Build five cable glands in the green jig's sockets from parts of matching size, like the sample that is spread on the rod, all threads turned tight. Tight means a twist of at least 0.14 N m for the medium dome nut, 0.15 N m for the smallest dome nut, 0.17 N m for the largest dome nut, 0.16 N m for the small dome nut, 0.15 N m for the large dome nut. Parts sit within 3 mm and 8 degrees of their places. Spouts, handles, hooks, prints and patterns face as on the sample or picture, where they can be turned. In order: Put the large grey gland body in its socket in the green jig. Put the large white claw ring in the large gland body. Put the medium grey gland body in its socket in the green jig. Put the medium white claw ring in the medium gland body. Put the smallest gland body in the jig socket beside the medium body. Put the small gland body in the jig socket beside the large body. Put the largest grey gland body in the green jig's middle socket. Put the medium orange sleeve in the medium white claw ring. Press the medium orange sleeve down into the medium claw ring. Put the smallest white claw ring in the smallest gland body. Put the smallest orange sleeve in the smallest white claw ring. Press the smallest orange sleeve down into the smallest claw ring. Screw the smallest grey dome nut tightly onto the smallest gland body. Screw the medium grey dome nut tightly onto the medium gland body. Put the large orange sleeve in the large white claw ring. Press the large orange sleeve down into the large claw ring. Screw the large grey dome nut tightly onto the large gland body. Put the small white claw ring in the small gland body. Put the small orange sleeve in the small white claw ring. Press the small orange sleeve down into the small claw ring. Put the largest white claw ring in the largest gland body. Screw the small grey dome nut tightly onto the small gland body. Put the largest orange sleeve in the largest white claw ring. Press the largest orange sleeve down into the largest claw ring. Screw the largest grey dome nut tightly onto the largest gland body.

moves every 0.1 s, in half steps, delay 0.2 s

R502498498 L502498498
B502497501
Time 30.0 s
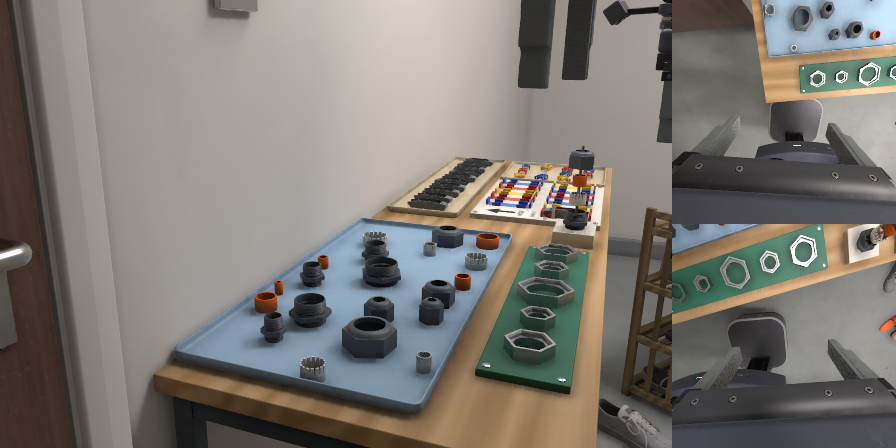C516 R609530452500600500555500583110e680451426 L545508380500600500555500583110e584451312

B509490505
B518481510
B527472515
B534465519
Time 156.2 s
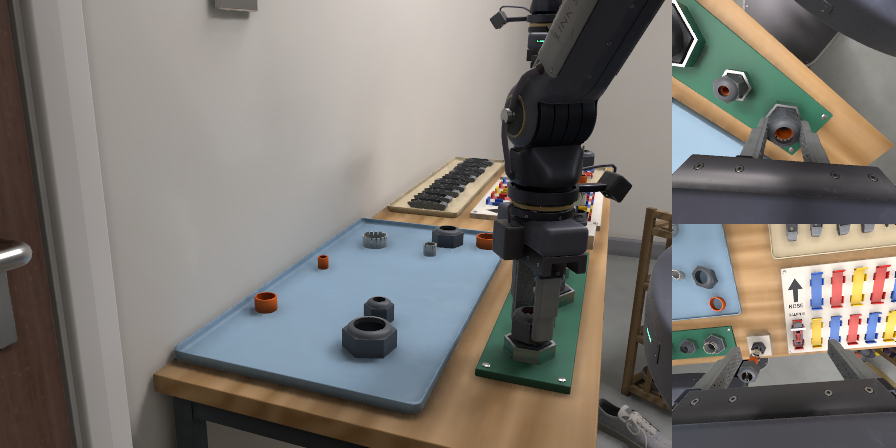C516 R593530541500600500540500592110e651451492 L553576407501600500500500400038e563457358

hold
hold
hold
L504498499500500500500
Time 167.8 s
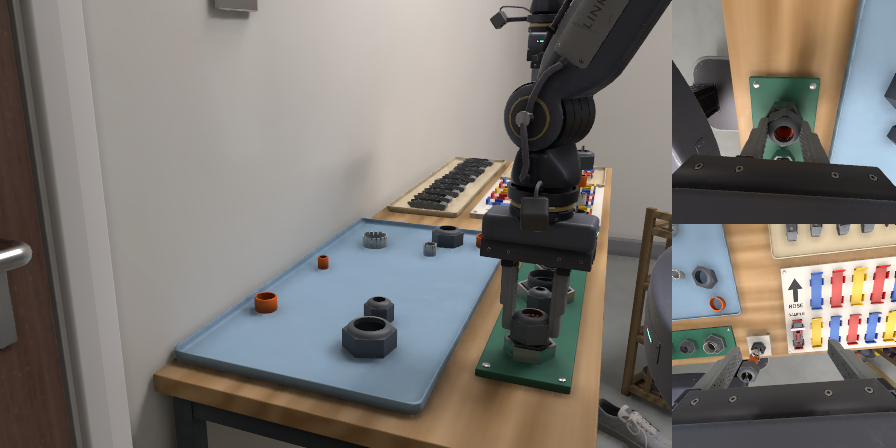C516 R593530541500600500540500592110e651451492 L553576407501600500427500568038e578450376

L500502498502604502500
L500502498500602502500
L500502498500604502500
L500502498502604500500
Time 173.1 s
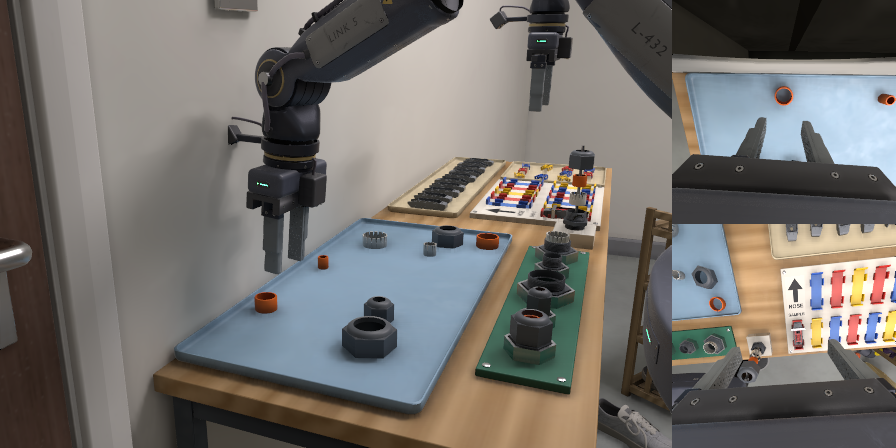C516 R593530541500600500540500592110e652451491 L479570440492600504544500590044e539480394

hold
hold
hold
L498522498
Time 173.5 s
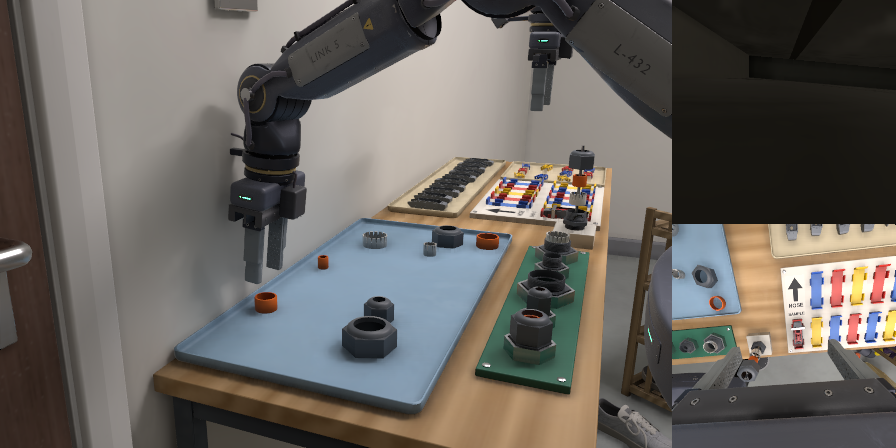C516 R594530540500600500540500592110e652451491 L476573441489599505540500592044e538482395

L496538499
L498544498497502494500
L498536498
L498530498
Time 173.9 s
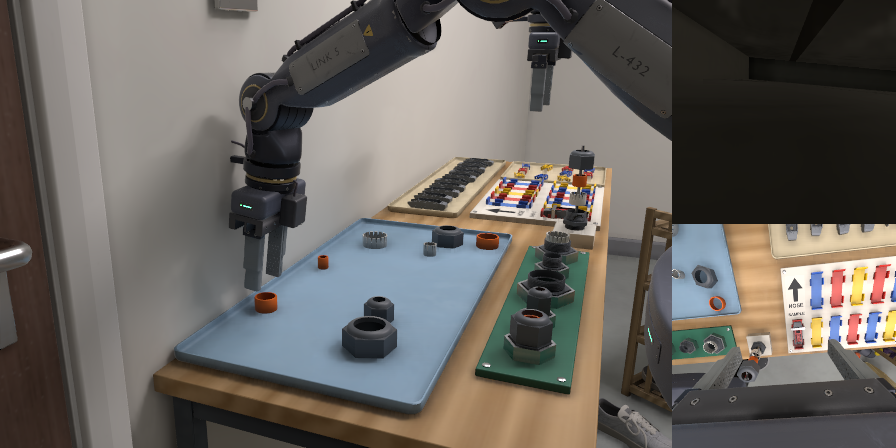C516 R594530540500600500540500592110e651451491 L475578441488599505540500592044e537484396

L498520498497502492481
hold
L498512498
hold
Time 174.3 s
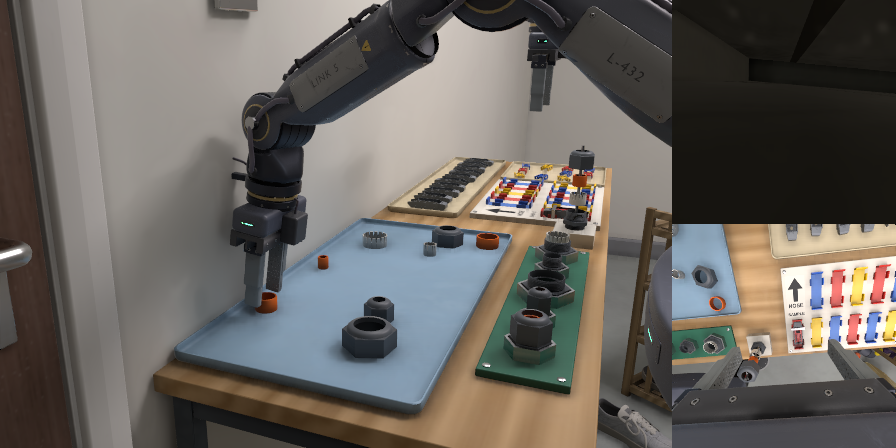C516 R594530540500600500540500592110e651451492 L475581441487599505540500592040e537485396

hold
hold
L498510498497502492495
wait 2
L498488498
L502462500
L520432511
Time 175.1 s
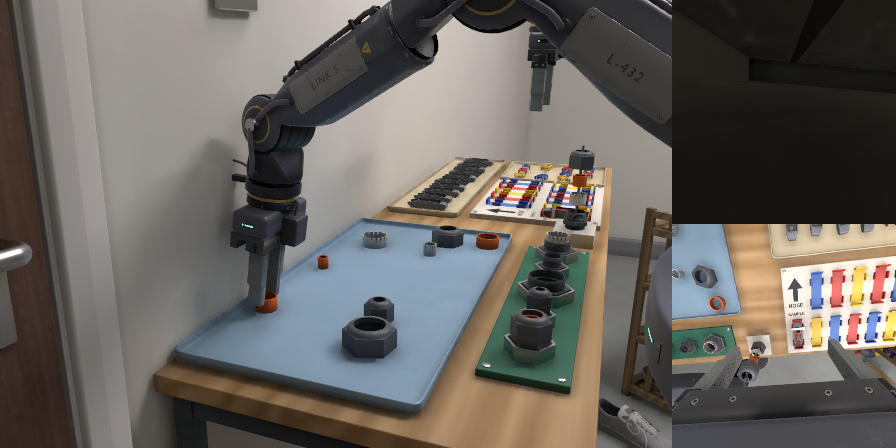C516 R594530540500600500540500592110e652451491 L475581441488599505540500592029e537485396

L544412521500502498500
L577436528
L594466534
L601486539
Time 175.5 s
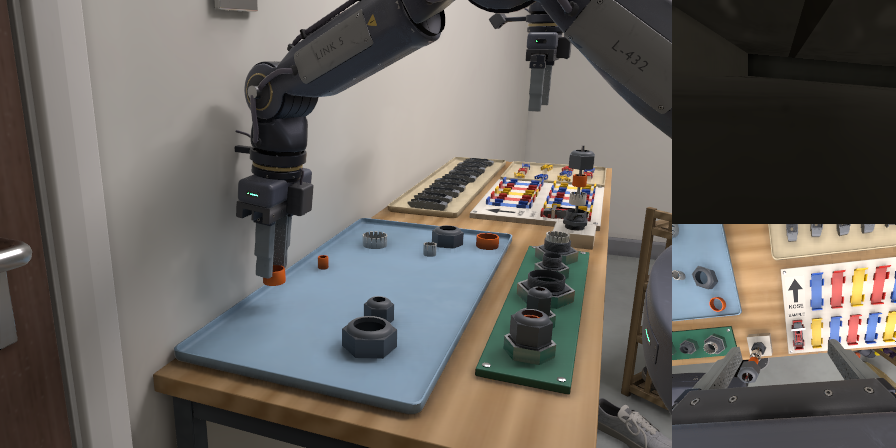C516 R593530541500600500540500592110e652451491 L484567445491599504540500592029e543476396

L601494539
L601498539
L601498539
L599498537
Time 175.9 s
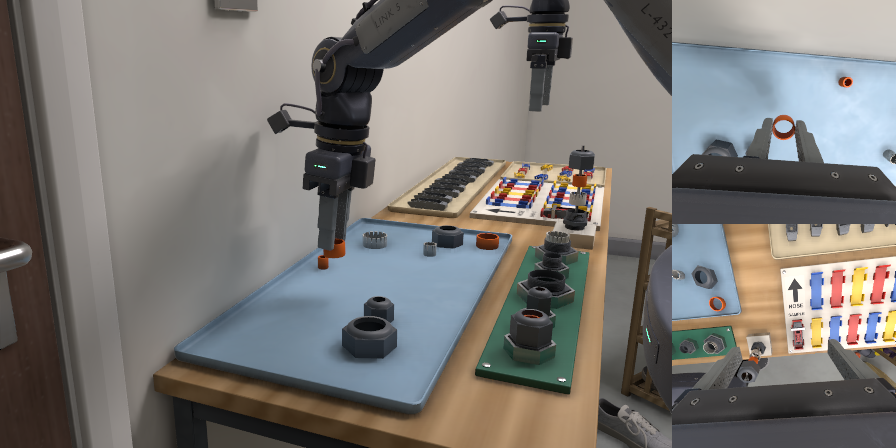C516 R593530541500600500540500592110e652451491 L506565454491599504540500592029e554468398

L603498538
L603500538
L601500537
L601498539
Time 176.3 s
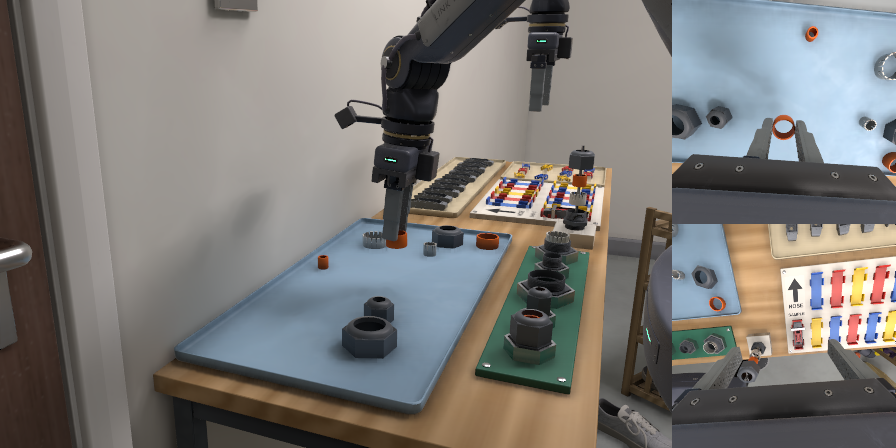C516 R593530541500600500540500592110e652451491 L525565462491599504540500592029e564463403

L601498539e538494522
L601498539e538496524
L601500537
L601498539
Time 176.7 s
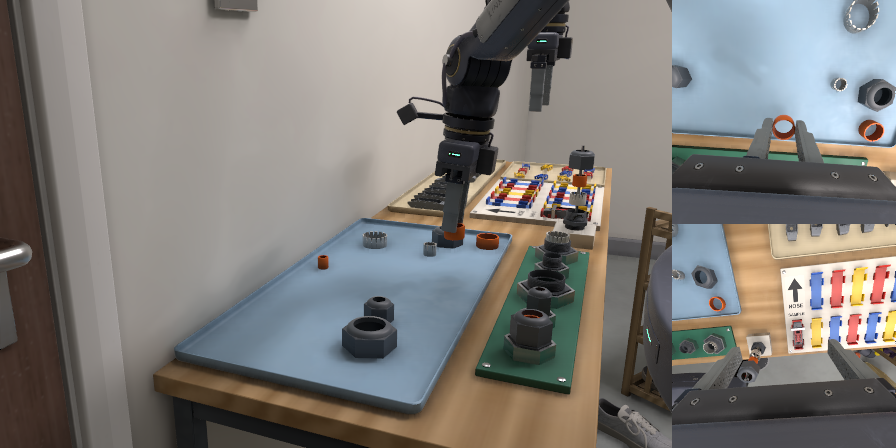C516 R593530541500600500540500592110e652452491 L550565472491599504540500592029e573461408

L601500539
L601502539
L592502534
L575506527
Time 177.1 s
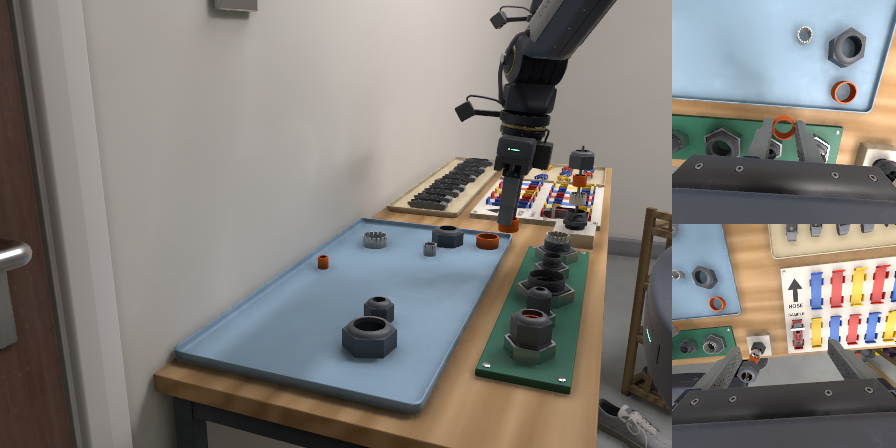C516 R593530541500600500540500592110e652452491 L569566480491599504540500592029e584461415

L553508518
L526506508
hold
hold
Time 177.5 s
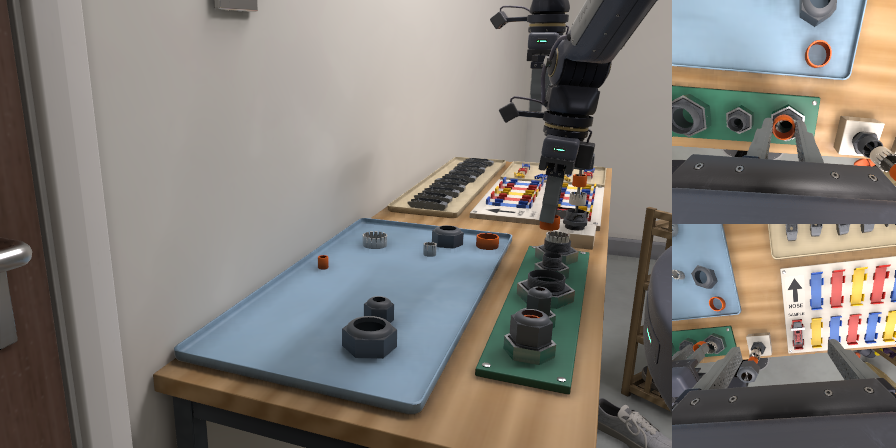C516 R593530541500600500540500592110e652452491 L584567485491600504540500591029e590463419

hold
L502498498
hold
hold
L501498496
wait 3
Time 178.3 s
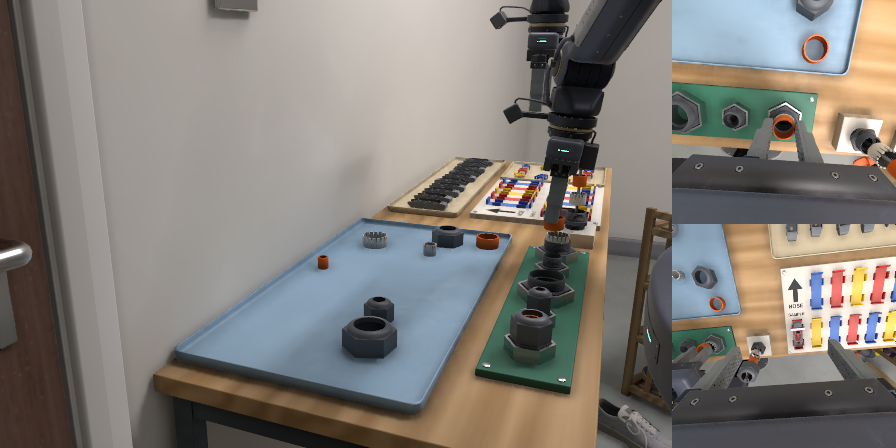C516 R593530541500600500540500592110e652452491 L584567485491600504540500592029e590463419

L507502495503500504500
L513506492503500506500
L511506494
L503508495500500502500
L500512498
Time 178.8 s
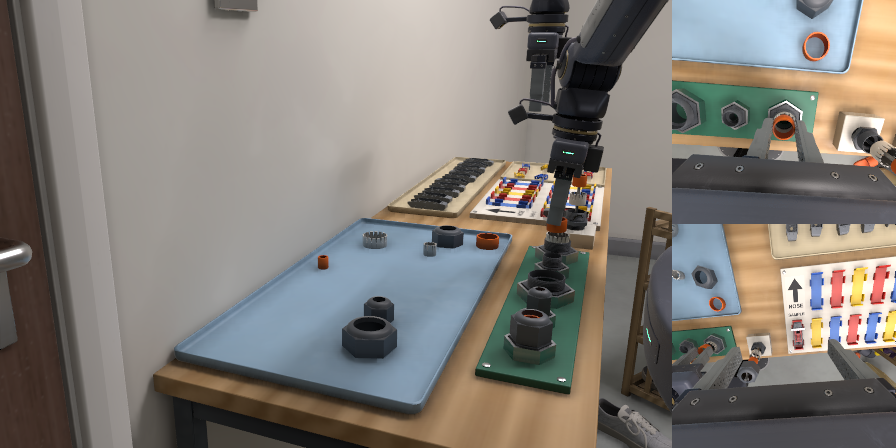C516 R593530541500600500540500592110e652452491 L585568484489599505540500592029e592462419

L502514498
L502516498
L501516496
L499512496
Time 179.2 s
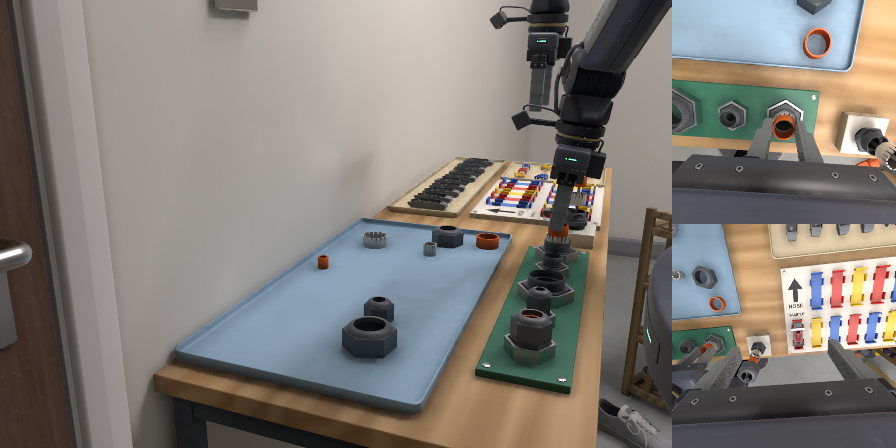C516 R593530541500600500540500592110e652452491 L585571485488599505540500592029e592463421

hold
hold
hold
L501502496500500500510
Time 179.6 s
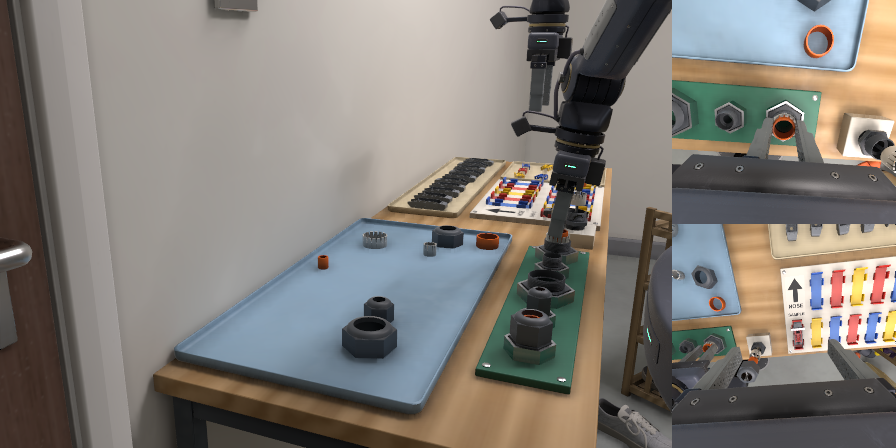C516 R593530541500600500540500592110e652452491 L585573485488599506540500591029e592464421

L501502496500500500507
hold
L499500496
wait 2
L502496498498500498500
L504490497497500494500
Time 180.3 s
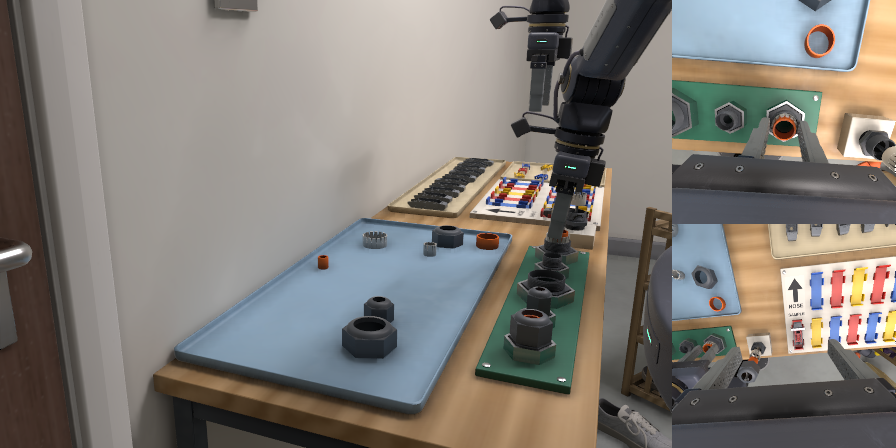C516 R593530541500600500540500592110e652452491 L585573484488599505540500591036e592464421

L504488497496500486500
L503490495493500481500
L504494497494500485500
L504496497497500492500
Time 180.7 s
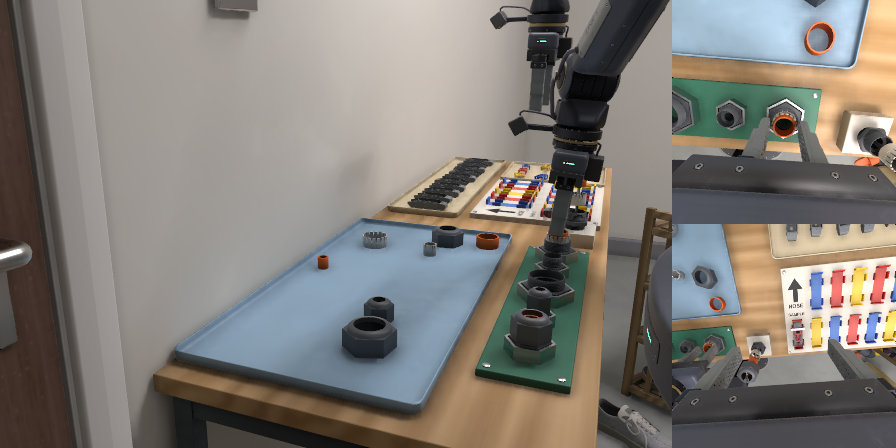C516 R593530541500600500540500592110e652452491 L586571484497600502540500591036e587465421

hold
hold
L500498498500500500486
hold
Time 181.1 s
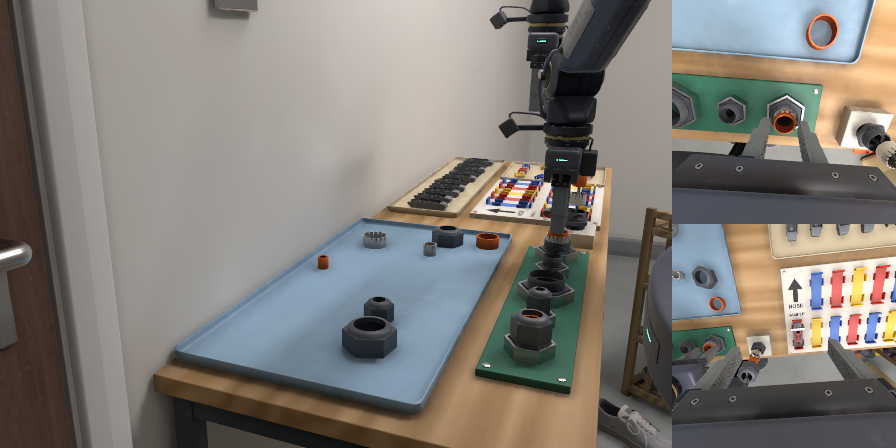C516 R593530541500600500540500592110e652452491 L586571484500600500541500591036e585465421

hold
hold
L502500498
L502506498
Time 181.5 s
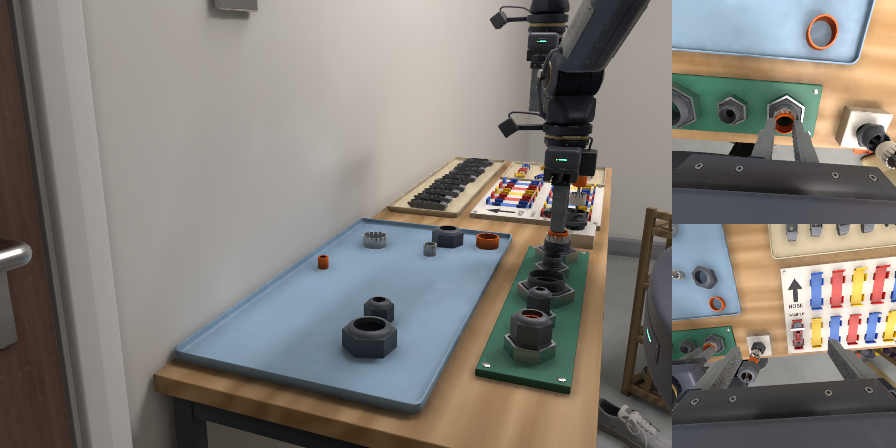C516 R593530541500600500540500592110e652452491 L586571484500600500541500591022e585465421

L502512498
L500514498
L500514498
hold
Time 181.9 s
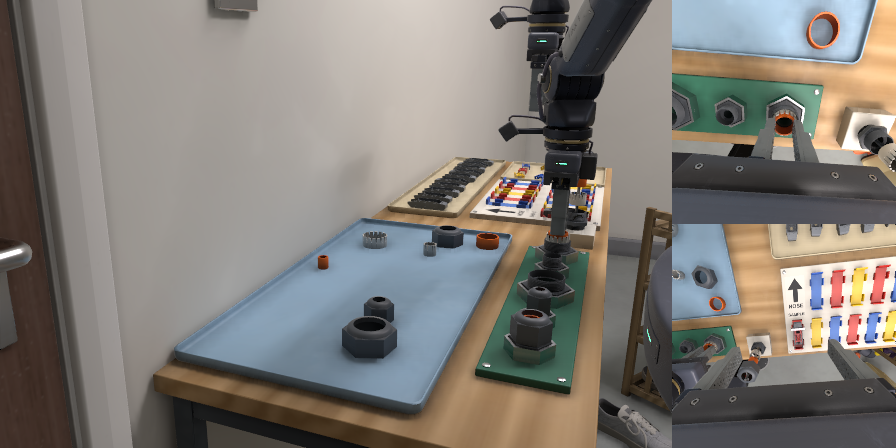C516 R593530541500600500540500592110e652452491 L586573484500600500541500591022e585466422

hold
R484512486500496500500 L499484494
R463524471500494500500 L496462486500500500540
R442538454500494500500 L482442462500500500540
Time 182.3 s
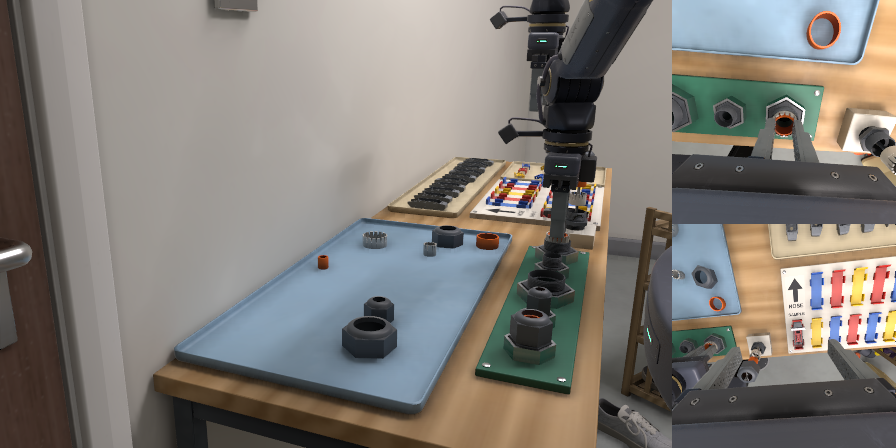C516 R592531540500600500539500592110e651452492 L586572484500600500541500591022e585466422

R431546446500494500460 L470438436500500500540
R424552441500492500460 L461442421500500500540
R424552443500492500460 L458452414500500500540
R424554441500492502500 L455456410500500500540
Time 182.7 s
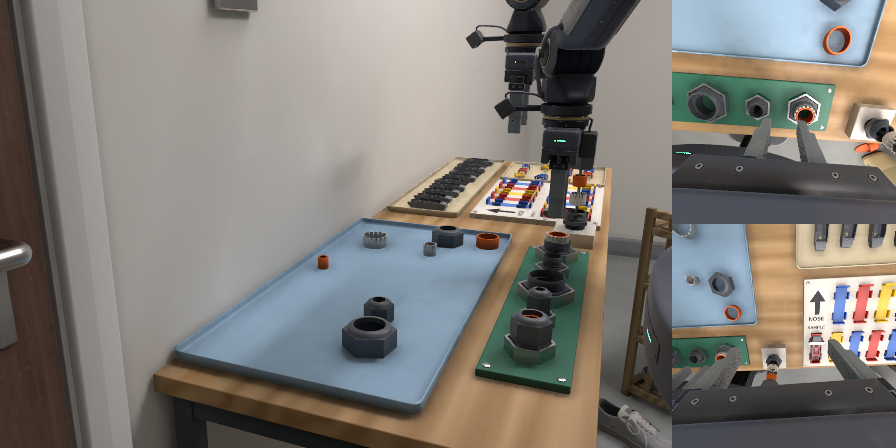C516 R578541529500600500534500594110e641453495 L580560473500600500541500591047e583457408

R424556443500494502465 L455456410500500500540
R426558445 L456456412500500500535
R429564446500498500500 L453456410
R436572451 L455456410
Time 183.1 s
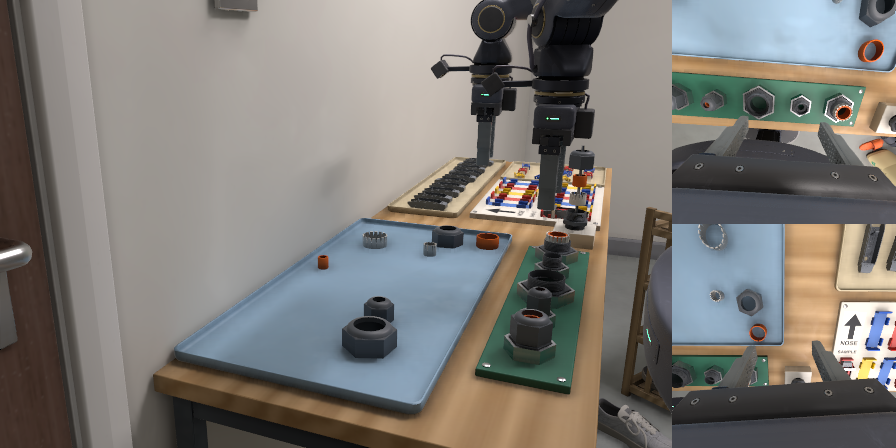C516 R561554517500600500530500595068e626456498 L570550453501600501541499591104e581451387

R445576458500498502500 L455456410
R463566471 L455456410
R484548486 L456458412
R497524496 L458460412
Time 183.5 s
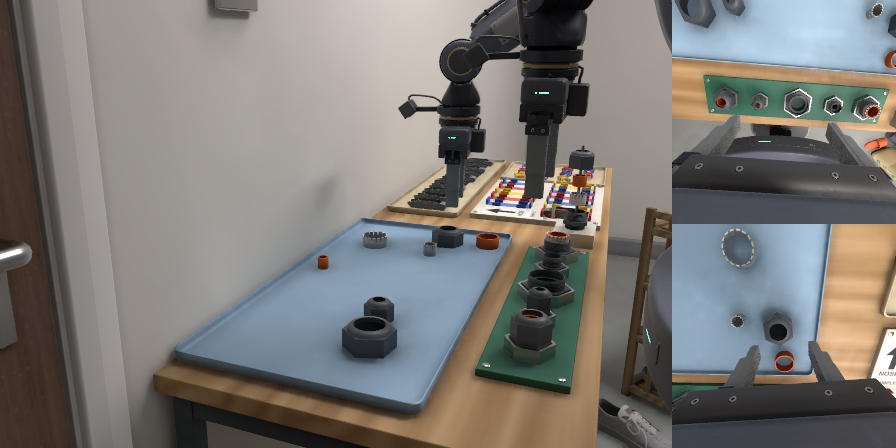C516 R549570509500600500529500596061e609462498 L560541434501600501540499591110e583449366

R502508500 L455462410
L453468406
L450476405
L453484406
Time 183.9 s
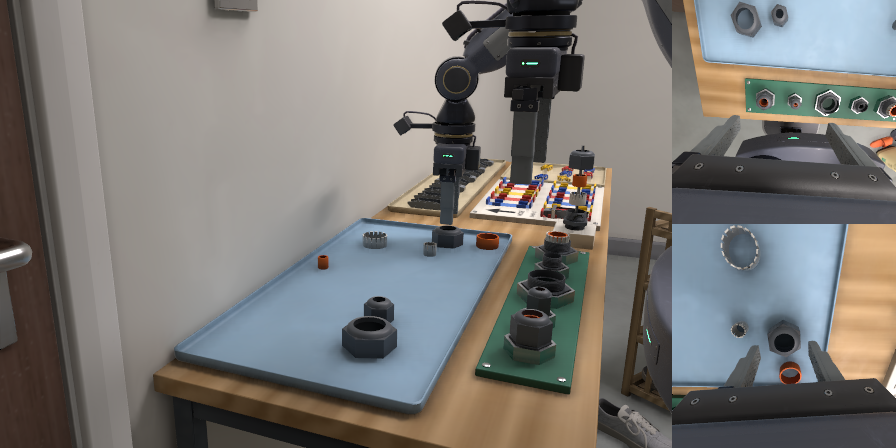C516 R548573508500600500529500596061e607463499 L550533414501600501541499591110e588450350

L453490406
L452496404
L453500406
L450500405
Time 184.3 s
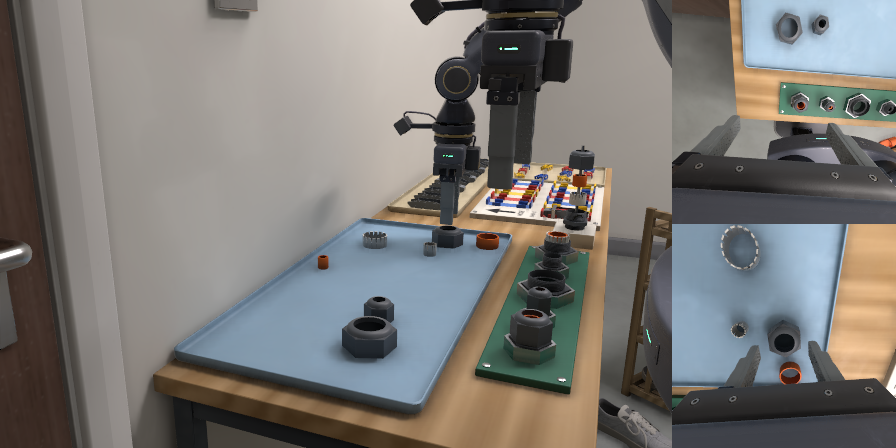C516 R548573508500600500529500596061e607463499 L538531391501600501541499591110e594452341

L450498403
L453498406
L453498406
L453500406
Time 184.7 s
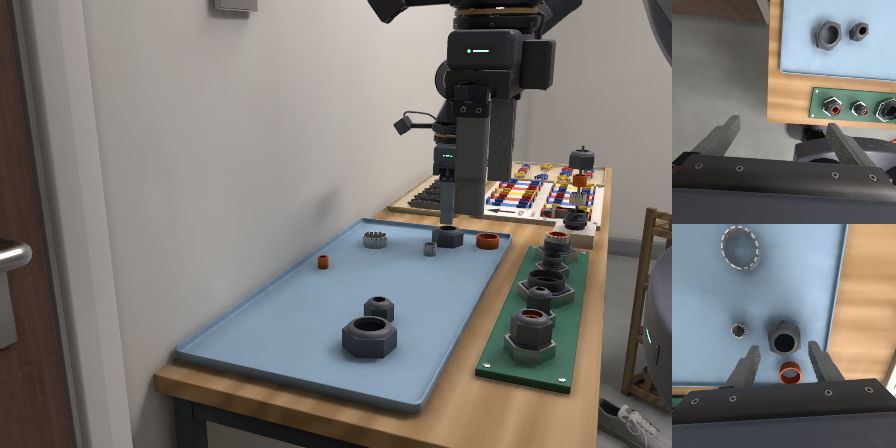C516 R548573508500600500529500596061e607463499 L529531373501600501541499591110e597453339

L455500410
L464500429
L476498449498500502500
L488498474
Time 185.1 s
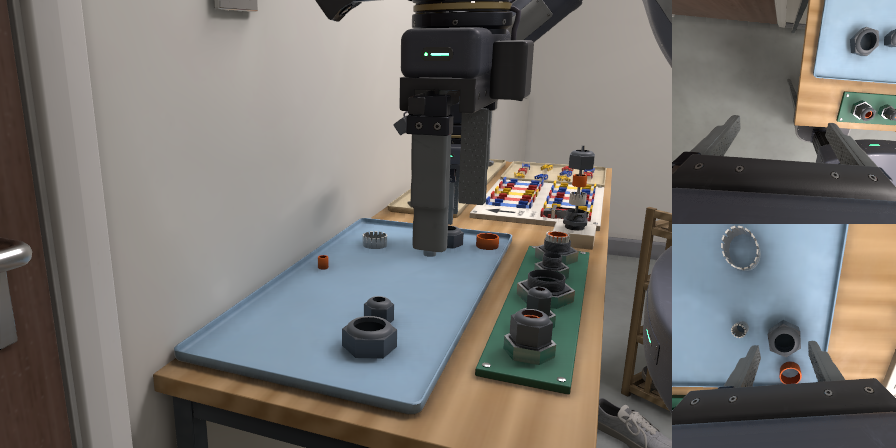C516 R548573508500600500529500596061e607463499 L519531353501600501541499591110e594452343

hold
hold
hold
hold
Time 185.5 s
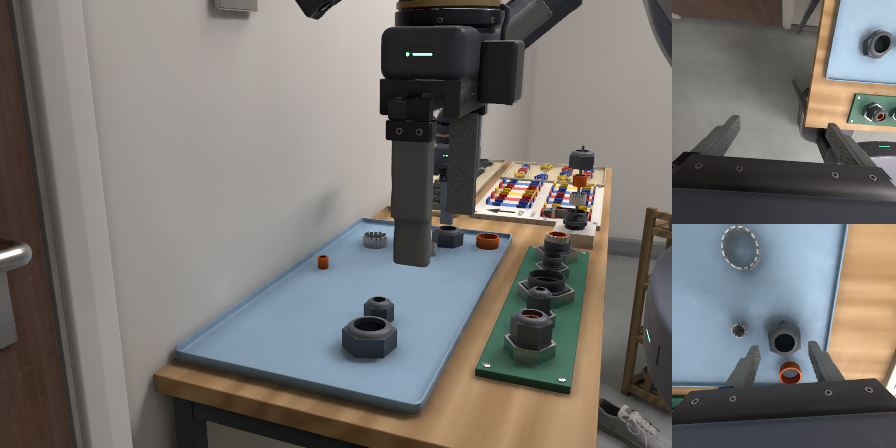C516 R548573508500600500529500596061e607463499 L517531350500600500541500591110e593451343

hold
L503500504
R502498502
hold
hold
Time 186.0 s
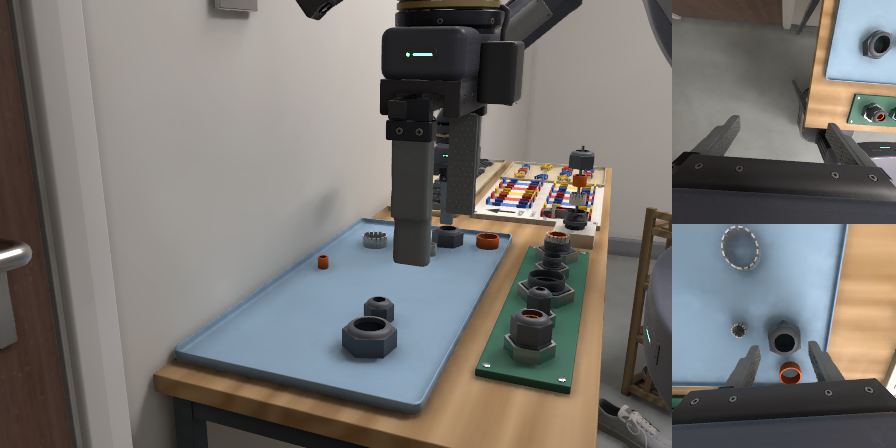C516 R548573508500600500529500596061e607463499 L517531351500600500541500591110e593451343

hold
R500518500
R500536500
R502538500
R502530500
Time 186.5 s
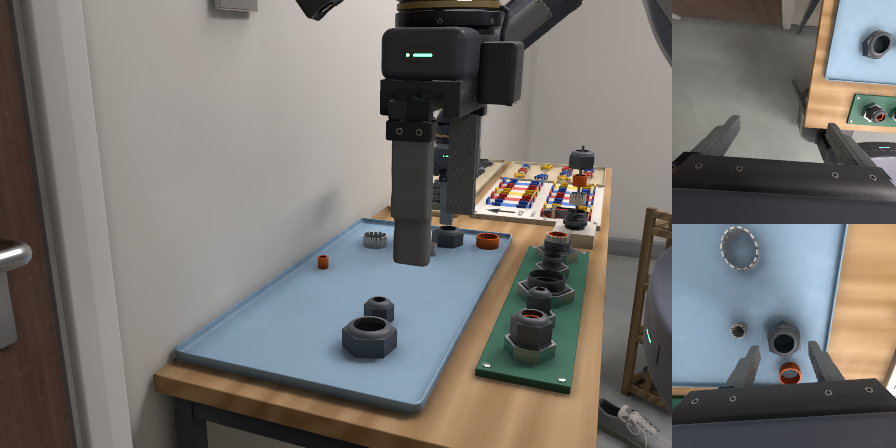C516 R548576508500600500529500596061e605465499 L518531351500600500541500591110e593451343

R502520500
R502514500500500500478
hold
R502502500
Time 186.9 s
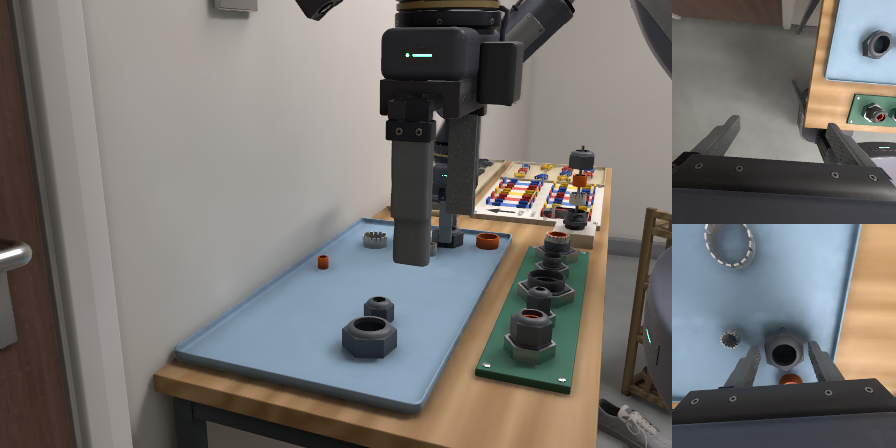C516 R548582508500600500529500596061e602467500 L517531351500600500541500591110e593451343

hold
hold
hold
hold
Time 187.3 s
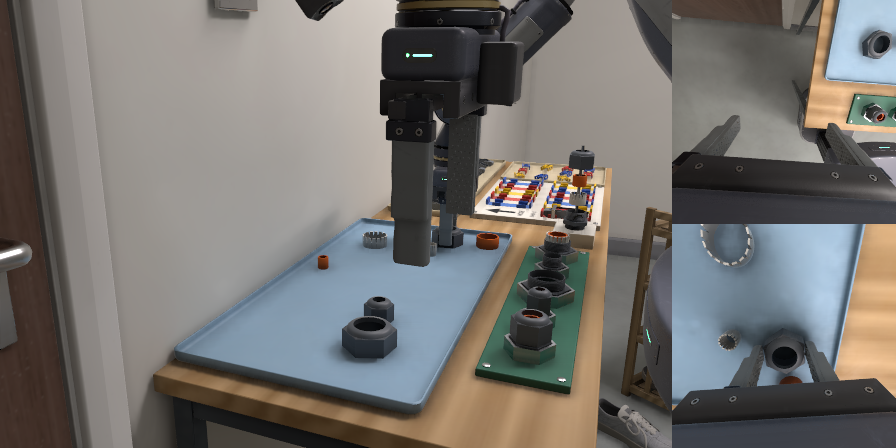C516 R548583508500600500529500596046e602467500 L517531351500600500541500591110e593451343

hold
R502478502500500500490
R504454499500496500500
R515438490500486500500
R529436479500474500500
